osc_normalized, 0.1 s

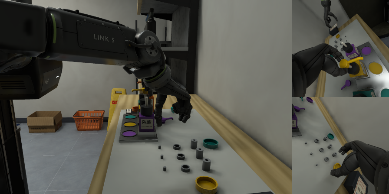R 501 -290 1034, 0 0 -100, 93 38 0, 59, tips 13 3 104, 20 75 105, 5 75 105, -8 33 55, -18 32 50. L 476 70 1049, 1 0 -100, -25 97 -1, 28, tips 13 -17 104, 19 -58 106, 5 -57 105, -9 -36 47, -18 -35 43. Base. Camera 379 -780 1217, 11 96 -24, 99 -11 0

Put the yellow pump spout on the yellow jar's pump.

[0.000, 0.000, 0.000, 0.000, 0.000, 0.000, -0.48, 0.000, 0.000, 0.000, 0.000, 0.000, 0.000, 0.000, 0.000, 0.000, 0.000, 0.000, 0.000, 0.000, 0.000, 0.000, 0.001, -0.006, 0.019, 0.000, 0.000, 0.000, 0.16, 0.000, 0.000, 0.000, -0.003, -0.020, 0.000, 0.000, -0.014, 0.000, 0.001, 0.001, 0.008, 0.000, 0.000, 0.000, 0.000, 0.000, 0.000]
